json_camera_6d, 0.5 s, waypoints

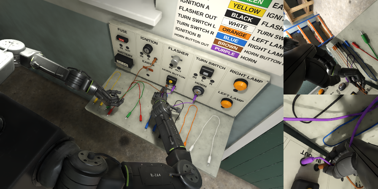R 118 -27 958, 28 -84 46, -27 40 88, 4, tips 13 30 105, 20 47 105, 5 45 105, -9 36 47, -18 35 43. L -98 9 835, 82 -15 56, -33 -92 23, 22, tips 13 -22 105, 20 -56 106, 6 -56 105, -9 -33 55, -18 -32 50. Base. Camera 868, -1 -54 -84
{"right": {"position": [0.118, -0.027, 0.958], "rotation": [0.921, 0.371, 0.117, -0.271, 0.396, 0.878], "gripper": 0.004, "thumb": [0.013, 0.030, 0.105], "index": [0.020, 0.047, 0.105], "middle": [0.005, 0.045, 0.105], "ring": [-0.009, 0.036, 0.047], "little": [-0.018, 0.035, 0.043]}, "left": {"position": [-0.098, 0.009, 0.835], "rotation": [-0.475, 0.373, 0.797, -0.325, -0.916, 0.235], "gripper": 0.022, "thumb": [0.013, -0.022, 0.105], "index": [0.020, -0.056, 0.106], "middle": [0.006, -0.056, 0.105], "ring": [-0.009, -0.033, 0.055], "little": [-0.018, -0.032, 0.050]}, "base": [0.000, 0.000, 0.000]}

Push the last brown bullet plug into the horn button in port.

{"right": {"position": [0.122, -0.033, 0.962], "rotation": [0.921, 0.372, 0.117, -0.271, 0.396, 0.877], "gripper": 0.000, "thumb": [0.014, 0.043, 0.100], "index": [0.019, 0.042, 0.103], "middle": [0.005, 0.039, 0.102], "ring": [-0.009, 0.036, 0.046], "little": [-0.018, 0.035, 0.043]}, "left": {"position": [-0.098, 0.009, 0.835], "rotation": [-0.475, 0.374, 0.797, -0.325, -0.916, 0.235], "gripper": 0.022, "thumb": [0.013, -0.022, 0.105], "index": [0.020, -0.056, 0.106], "middle": [0.006, -0.056, 0.105], "ring": [-0.009, -0.033, 0.056], "little": [-0.018, -0.033, 0.050]}, "base": [0.000, 0.000, 0.000]}
